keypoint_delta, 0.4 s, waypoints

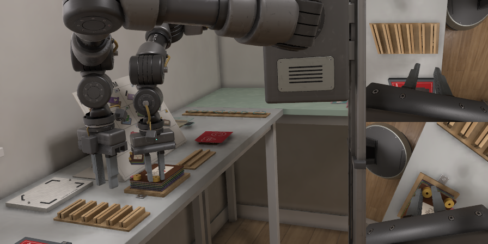R -110 448 1262, 0 100 0, -96 0 -29, 21. L -202 376 1051, 0 100 0, 77 0 -64, 32. Base. Camera 499, -2 24 97, 100 8 0

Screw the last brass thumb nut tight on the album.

R500500502489500466511500534 L500500500 B500500500
